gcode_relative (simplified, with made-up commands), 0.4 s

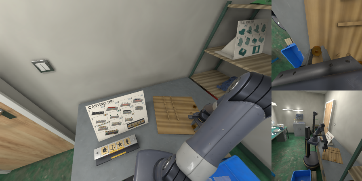R 383 -233 77, 0 -1 -100, 93 36 0, 31. Base. Head 9 45. Camera 21 165 765, 70 11 -71, 16 -99 0

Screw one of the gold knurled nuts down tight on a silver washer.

G91 G1 X-21.9 Y116.4 Z22.4 A-0.5 B0.1 C28.6 S0.0
